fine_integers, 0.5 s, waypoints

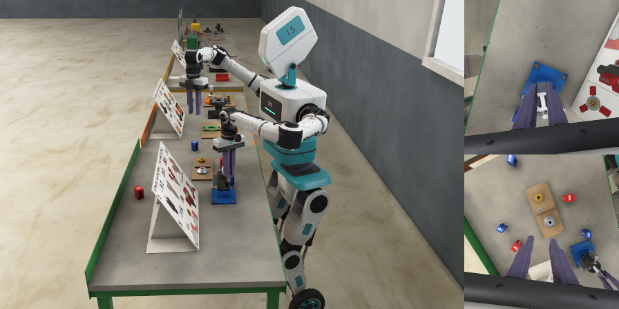R 460 -160 318, 0 0 -100, -64 77 0, 31. L 415 159 141, 0 0 -100, 98 19 0, 16. Base. Camera 1010 1657 989, -34 -84 -43, -93 38 0
45984,-16030,31816,-10598,29570,-33,3066,41480,15923,14090,19985,24216,76,1566,0,0,0

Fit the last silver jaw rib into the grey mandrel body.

45972,-16040,31824,-10595,29569,-31,3066,41480,15926,12898,19974,24208,73,0,1,-1,1
